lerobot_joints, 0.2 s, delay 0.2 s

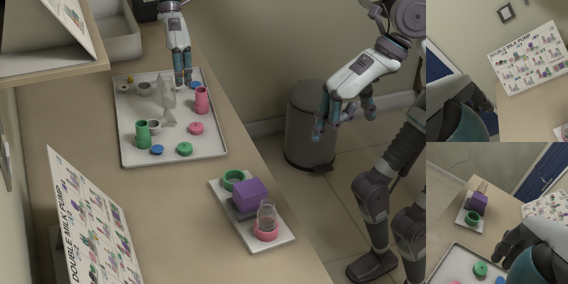R joints 122 71 -93 102 116 -60 -42, 688 -333 199, 1 2 -100, 40 92 2, 60, tips 21 18 153, 34 98 155, 9 99 155. L joints 99 56 -34 120 69 -108 46, 645 295 413, 0 0 -100, -100 0 0, 83, tips 22 14 152, 22 -126 154, 8 -54 93. Torso joints 439. Base. Camera 1371 1058 1213, -38 -67 -64, -87 50 -1
{"right_j1.pos": 121.6, "right_j2.pos": 70.7, "right_j3.pos": -93.5, "right_j4.pos": 102.0, "right_j5.pos": 116.2, "right_j6.pos": -60.0, "right_j7.pos": -42.1, "right_grip.pos": 51, "right_thumb_x.pos": 21.5, "right_thumb_y.pos": 17.7, "right_thumb_z.pos": 153.1, "right_index_x.pos": 33.8, "right_index_y.pos": 98.2, "right_index_z.pos": 154.8, "right_middle_x.pos": 9.3, "right_middle_y.pos": 98.5, "right_middle_z.pos": 154.9, "left_j1.pos": 99.2, "left_j2.pos": 56.2, "left_j3.pos": -33.7, "left_j4.pos": 120.0, "left_j5.pos": 68.6, "left_j6.pos": -108.1, "left_j7.pos": 46.0, "left_grip.pos": 70, "left_thumb_x.pos": 21.5, "left_thumb_y.pos": 13.8, "left_thumb_z.pos": 151.9, "left_index_x.pos": 21.9, "left_index_y.pos": -125.5, "left_index_z.pos": 154.1, "left_middle_x.pos": 8.1, "left_middle_y.pos": -53.9, "left_middle_z.pos": 93.1, "t1.pos": 439.3, "forward.pos": 0.0, "left.pos": 0.0, "turn_left.pos": 0.0}

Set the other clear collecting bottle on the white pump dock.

{"right_j1.pos": 119.6, "right_j2.pos": 77.3, "right_j3.pos": -90.9, "right_j4.pos": 98.9, "right_j5.pos": 115.4, "right_j6.pos": -61.3, "right_j7.pos": -42.1, "right_grip.pos": 51, "right_thumb_x.pos": 21.6, "right_thumb_y.pos": 17.0, "right_thumb_z.pos": 153.1, "right_index_x.pos": 33.8, "right_index_y.pos": 98.4, "right_index_z.pos": 154.8, "right_middle_x.pos": 9.2, "right_middle_y.pos": 97.9, "right_middle_z.pos": 154.8, "left_j1.pos": 99.2, "left_j2.pos": 56.2, "left_j3.pos": -33.8, "left_j4.pos": 119.9, "left_j5.pos": 68.6, "left_j6.pos": -108.1, "left_j7.pos": 46.0, "left_grip.pos": 70, "left_thumb_x.pos": 21.5, "left_thumb_y.pos": 13.7, "left_thumb_z.pos": 151.9, "left_index_x.pos": 21.7, "left_index_y.pos": -129.6, "left_index_z.pos": 152.5, "left_middle_x.pos": 8.1, "left_middle_y.pos": -53.9, "left_middle_z.pos": 93.0, "t1.pos": 439.4, "forward.pos": -0.1, "left.pos": 0.1, "turn_left.pos": 0.0}
